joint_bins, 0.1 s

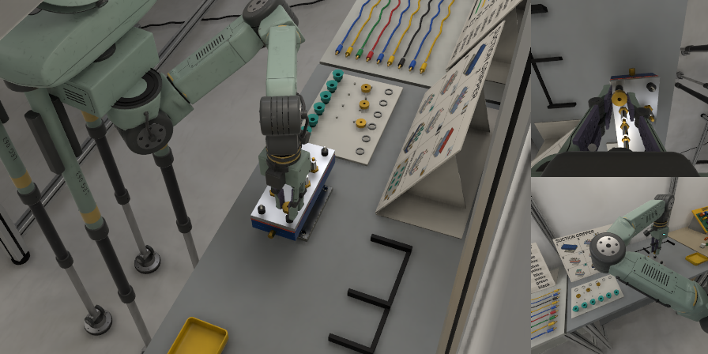R joints -61 114 70 116 60 96 -152, 613 -25 986, 0 0 -100, -100 -3 0, 23. Torso joints 604. Base. Camera 1073 -720 2029, -39 53 -75, 85 52 -8

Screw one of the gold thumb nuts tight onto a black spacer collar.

128 128 128 128 128 128 128 20 128 128 128 128
